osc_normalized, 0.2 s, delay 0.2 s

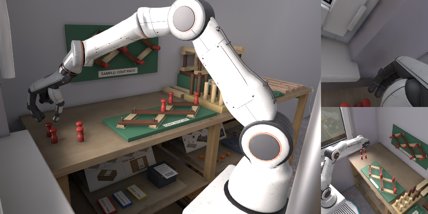R 798 204 84, 13 -4 -99, 80 60 8, 35, tips 21 38 176, 34 94 178, 9 94 178, -14 57 94, -30 55 84. Base. Camera -71 601 444, 59 -74 -34, -77 -63 3

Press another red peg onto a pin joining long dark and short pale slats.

[0.003, -0.002, -0.099, 0.000, 0.000, 0.000, 0.49, 0.000, 0.000, 0.000, 0.000, 0.000, 0.000, 0.000, 0.000, 0.000, 0.000, 0.000, 0.000, 0.000, 0.000, 0.000, 0.000, 0.000, 0.000]
